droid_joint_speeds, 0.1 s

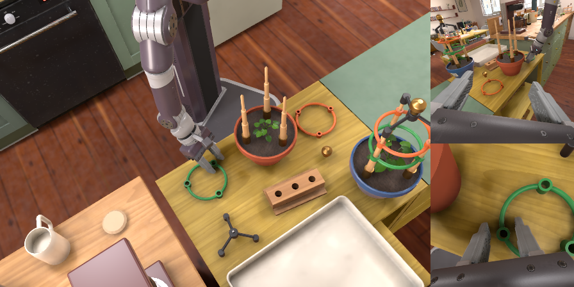R joints 76 62 71 39 94 28 16, 246 -488 799, 49 -2 -87, -5 -100 0, 42. L joints 22 67 21 112 -97 -76 140, 326 62 1042, 17 -97 -19, -94 -10 -32, 94. Torso joints 895. Base. Camera 623 -911 1876, -33 39 -86, 88 46 -12

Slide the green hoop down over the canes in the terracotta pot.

[0.00, 0.00, 0.00, 0.00, 0.00, 0.00, 0.00, 0.98, 0.00, 0.00, 0.00, 0.00, 0.00, 0.00, 0.00, 0.00, 0.000, 0.000, 0.000, 0.00]
